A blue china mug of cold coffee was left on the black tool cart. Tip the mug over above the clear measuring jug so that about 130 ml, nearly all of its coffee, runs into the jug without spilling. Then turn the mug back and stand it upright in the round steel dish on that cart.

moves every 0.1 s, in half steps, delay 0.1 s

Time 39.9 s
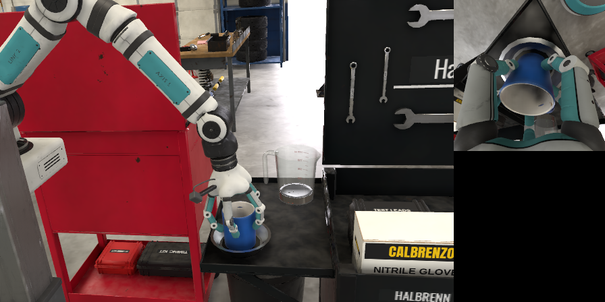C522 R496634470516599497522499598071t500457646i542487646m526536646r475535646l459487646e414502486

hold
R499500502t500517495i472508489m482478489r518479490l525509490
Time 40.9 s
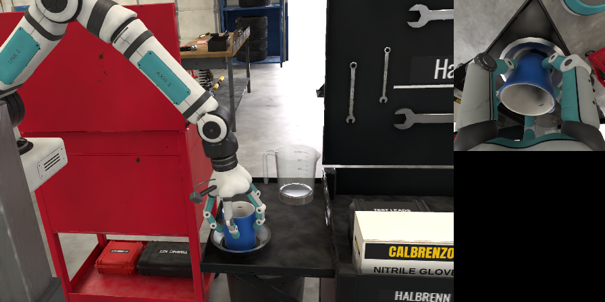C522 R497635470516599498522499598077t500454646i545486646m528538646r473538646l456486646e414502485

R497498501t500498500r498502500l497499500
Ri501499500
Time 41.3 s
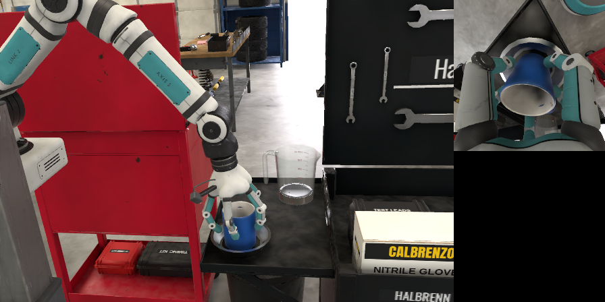C522 R497635470516599498522499598083t500451646i548485646m529541646r471540646l453485646e414502485

R497464501t500489501i510496501m506508501r494509501l489496501
R497444503t500488501i511496501m507510501r493510501l488496501
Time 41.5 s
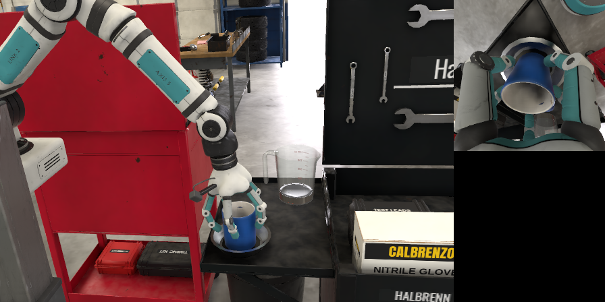C522 R496632470516599498522499598092t500446646i551483646m532544646r468544646l449483646e412500486

R495422502t500488500i512496500m507510500r493510500l488496500
R492406504t500491500m506508500r494508500
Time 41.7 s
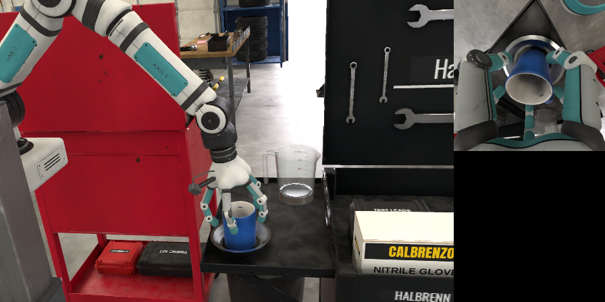C522 R496627470516599498522499598103t500440647i557481647m535548647r465548647l443481647e410499486

R484400503
R475402506r498502500
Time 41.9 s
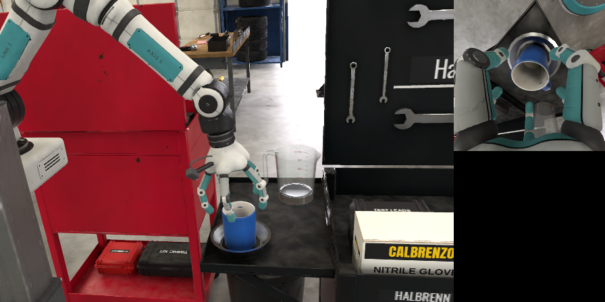C522 R495615470516599498522499598119t500432646i564479647m539554647r461555647l436479647e402492488

R465420508
R458442510i501500500
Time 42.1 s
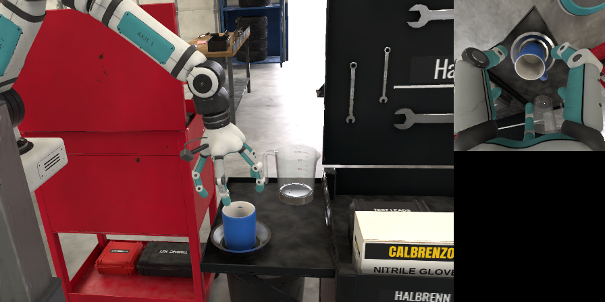C522 R493607471516599498522499598121t500431647i564479647m540556647r460556647l435479646e399490488

R463464508
R473480505
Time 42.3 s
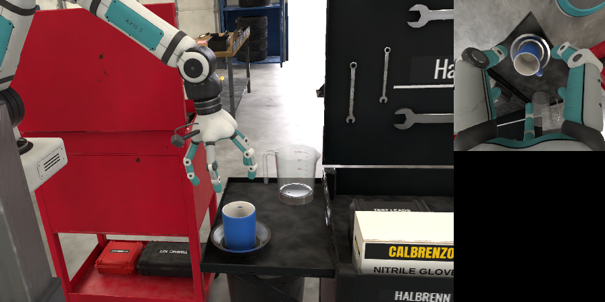C522 R489600472516599498522499598121t500431647i565479647m540556647r460556647l435479646e393486489

R484492503
R495496502
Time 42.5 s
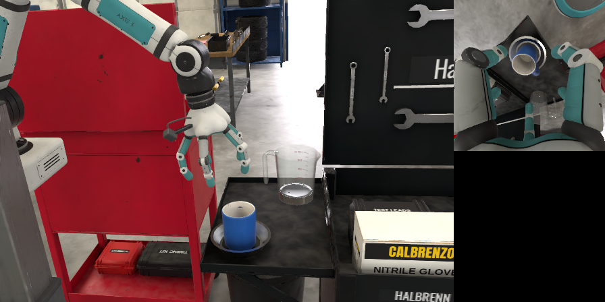C522 R486598472516599498522499598121t500431647i565479647m540556647r460556647l435479646e390484490

hold
hold
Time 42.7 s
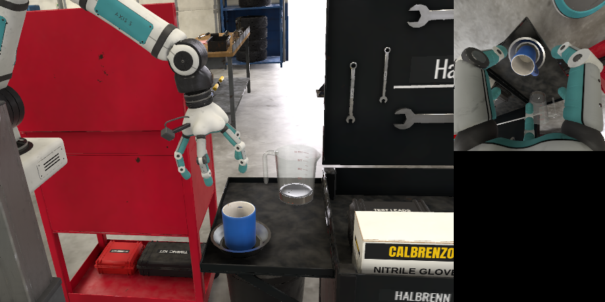C522 R485598472516599498522499598121t500431647i565479647m540556647r460556647l435479646e389484490

hold
hold
